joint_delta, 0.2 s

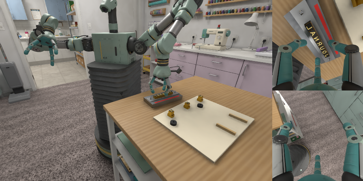R joints 86 63 -45 141 -127 110 -48, 419 -220 1025, 61 31 -73, 10 -95 -31, 142, tips 0 -82 147, 71 41 147, -71 41 147. L joints -7 132 -22 141 -94 47 78, 263 406 839, 1 3 -100, 67 74 3, 69, tips 0 42 147, 36 -21 147, -38 -22 147. Torso joints 227. Base. Camera 946 503 1166, -85 -31 -43, -34 94 -1

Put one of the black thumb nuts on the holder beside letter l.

R501499500500500501500500 L587509472455591570463477t500488500i489506500m511506500 B500500500
